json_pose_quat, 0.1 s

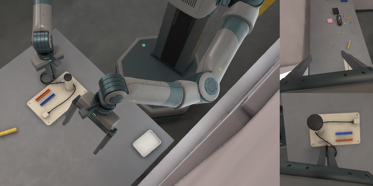R 628 -295 38, 6 14 -99, 94 -35 1, 7. L 850 66 428, 43 -12 -90, -9 -99 9, 128. Camera 1103 313 1636, -38 -14 -92, -58 81 11
{"right": {"position": [0.628, -0.295, 0.038], "rotation": [0.039, -0.818, -0.571, -0.063], "gripper": 0.007}, "left": {"position": [0.850, 0.066, 0.428], "rotation": [0.053, 0.973, -0.034, 0.222], "gripper": 0.128}}

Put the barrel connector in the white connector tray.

{"right": {"position": [0.620, -0.290, 0.099], "rotation": [0.045, -0.815, -0.574, -0.066], "gripper": 0.000}, "left": {"position": [0.849, 0.066, 0.429]}}
